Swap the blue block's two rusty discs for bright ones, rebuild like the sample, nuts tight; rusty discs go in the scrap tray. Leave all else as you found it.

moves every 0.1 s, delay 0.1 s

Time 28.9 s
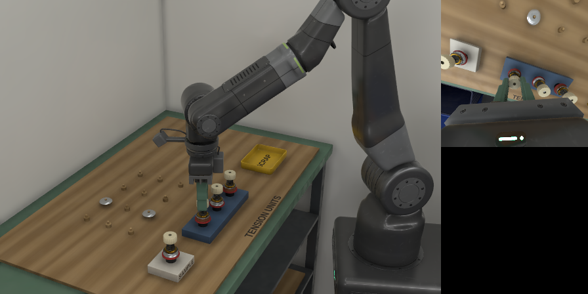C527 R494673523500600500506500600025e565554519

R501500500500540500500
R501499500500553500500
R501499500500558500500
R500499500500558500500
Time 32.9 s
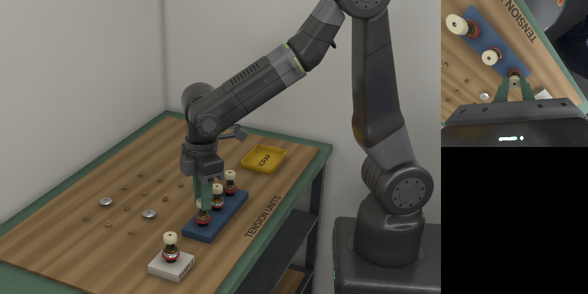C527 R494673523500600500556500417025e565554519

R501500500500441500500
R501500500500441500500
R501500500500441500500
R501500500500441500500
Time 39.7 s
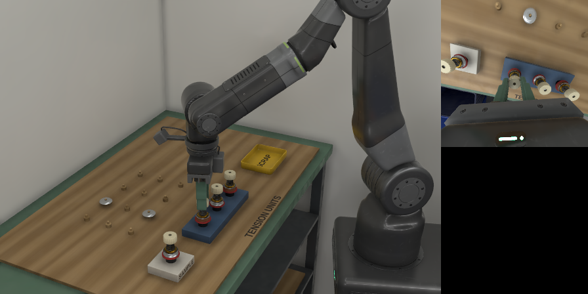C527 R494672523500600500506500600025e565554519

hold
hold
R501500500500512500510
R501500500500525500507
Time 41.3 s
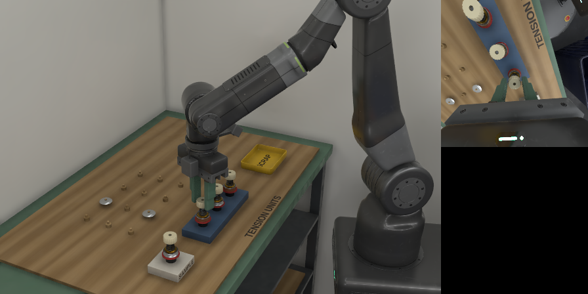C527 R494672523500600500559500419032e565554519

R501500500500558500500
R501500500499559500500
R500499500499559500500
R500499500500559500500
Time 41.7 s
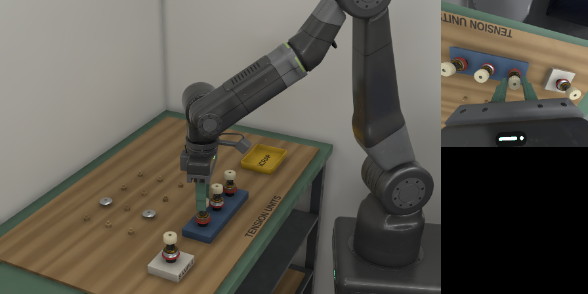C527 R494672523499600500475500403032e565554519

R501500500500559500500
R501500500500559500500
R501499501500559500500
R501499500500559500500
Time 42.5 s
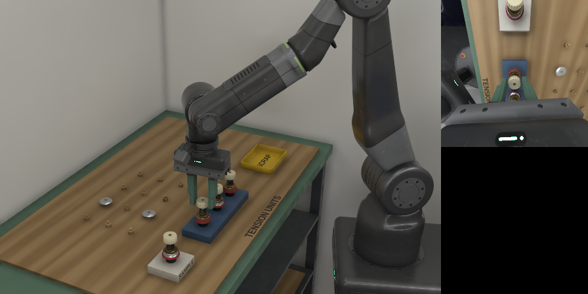C527 R494672523500600500410500544032e565554519

R501500500500513500500
R501500500500485500500
R501499500500461500500
R501499500500447500500
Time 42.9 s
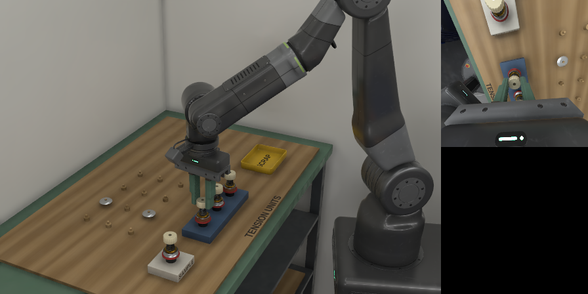C527 R494672523500600500408500538025e565554519

R501499500500442500500
R501499500500442500500
R501499500500441501500
R501499500500441501500
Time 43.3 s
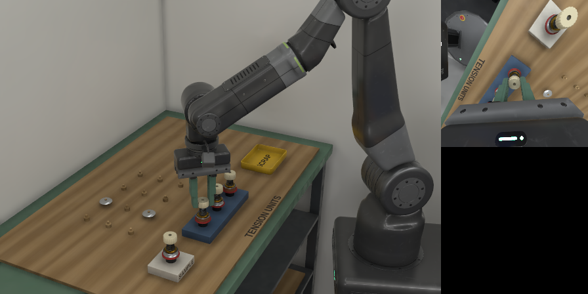C527 R494672523500600500407500463024e565554519

R501499500500441500500
R501499500500441500500
R501499500500441501500
R501499500500441500500
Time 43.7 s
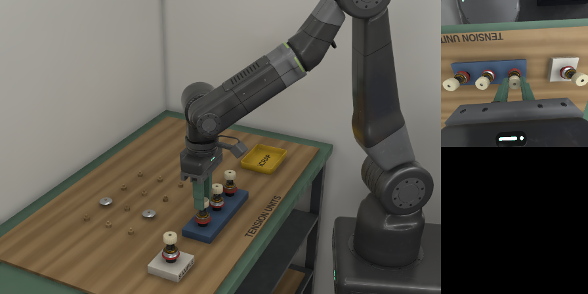C527 R494672523500600500471500404024e565554519

R501499500500441500500
R501499500500441500500
R501499500500441500500
R501499500500441500500
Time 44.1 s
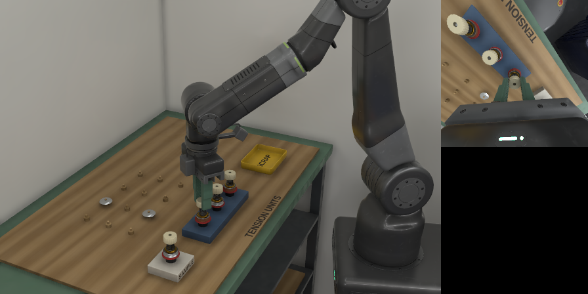C527 R494672523500600500557500418024e565554519

R501499500500441500500
R501499500500441500500
R501499500499441500500
R501499500499441500500
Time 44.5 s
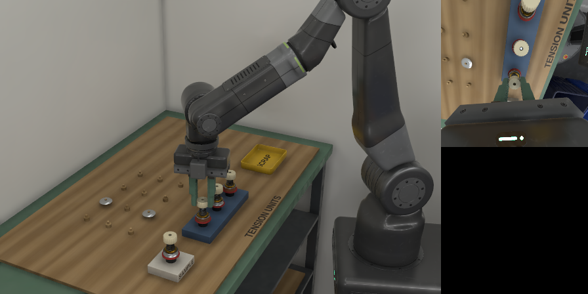C527 R494672523500600500600500504024e565554519

R501499500500442500500
R501498500500442501500
R501498500500441501500
R501497500500442500500
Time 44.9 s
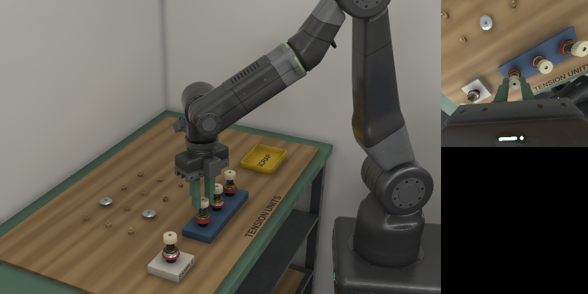C527 R494672523500600500569500573024e565554519

R501497500500449500500
R501498500500459500500
R501499500500477500500
R500499500500492501500
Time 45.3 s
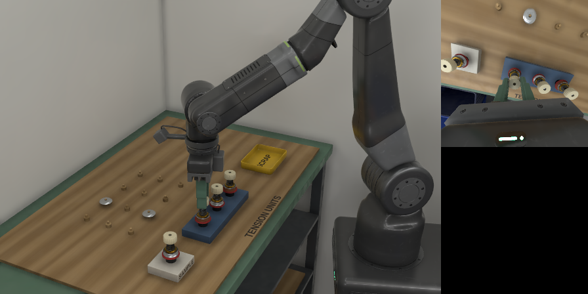C527 R494671523500600500506500600024e566554519

hold
hold
R501494501
R500488501500501500500
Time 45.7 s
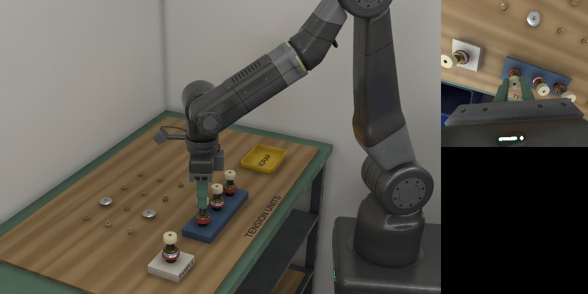C527 R494671523499600500503500600024e566554519

R494488500
R486492499500501499500
R472496499500502499500
R461499499500502500500
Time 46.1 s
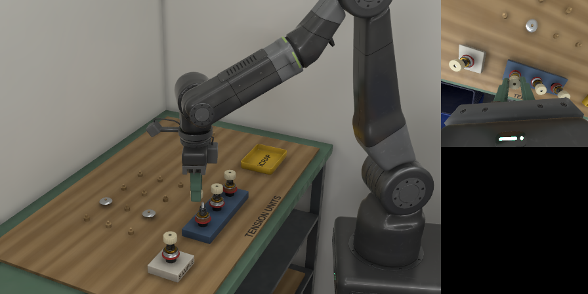C527 R490667523500600500505500600024e566554519

R456502498500502501500
R456505498500502501500
R456516499500502500500
R456526499500502500500
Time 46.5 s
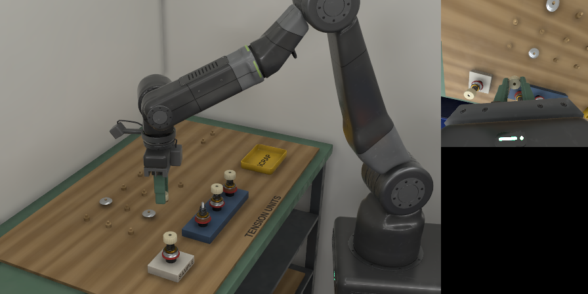C527 R470669522500600500508500600024e551560518

R462532499500502501500
R471532499
R484524499
R495513500
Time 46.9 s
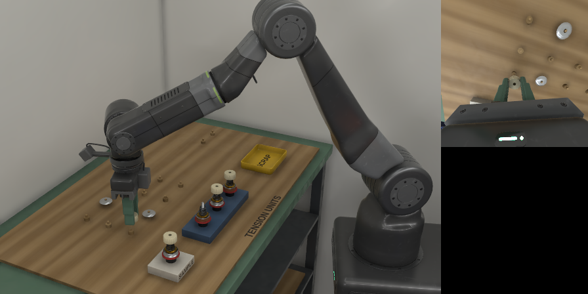C527 R455682522500600500510500600024e533571516

R500504500
hold
hold
hold
R502501501
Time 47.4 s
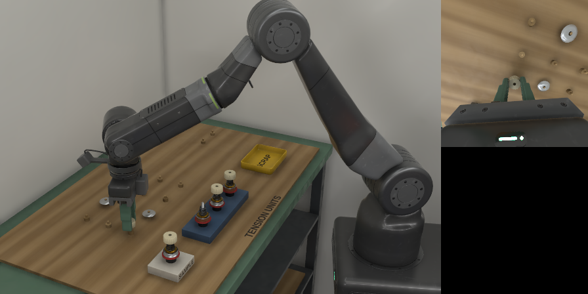C527 R454685521500600500510500600024e530573516

R502503501
R501505500
R501506500
R501505500
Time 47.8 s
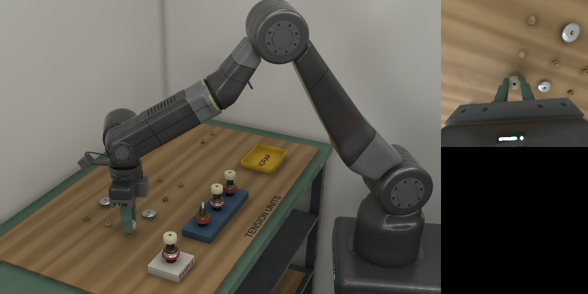C527 R454686522500600500510500600024e530574516

hold
R501503500
hold
hold
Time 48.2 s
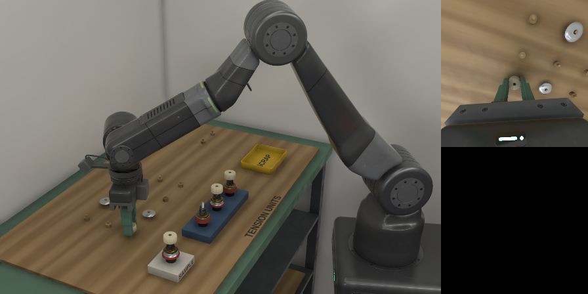C527 R454688521500600500510500600024e529574515

hold
R501499501499500500510
hold
hold
hold
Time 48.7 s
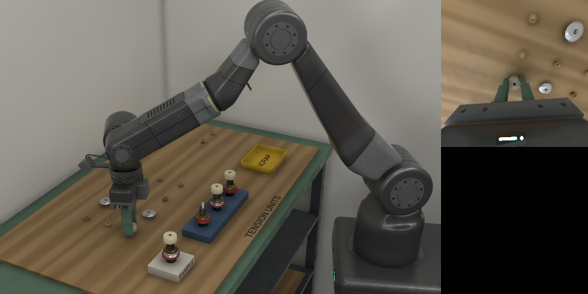C527 R454688522500600499510501600029e529574516

hold
hold
R501493500500500500504
R501484500
R505472500
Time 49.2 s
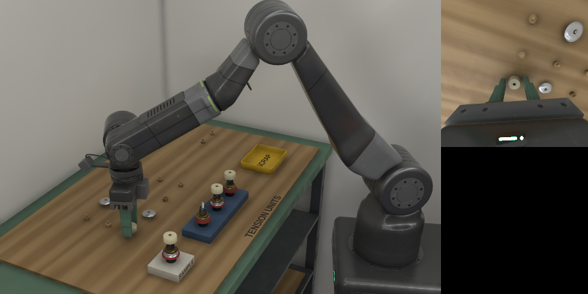C527 R454687522500600499510501600038e529574516

R512463501
R526462501
R539469502
R546482502500499500500
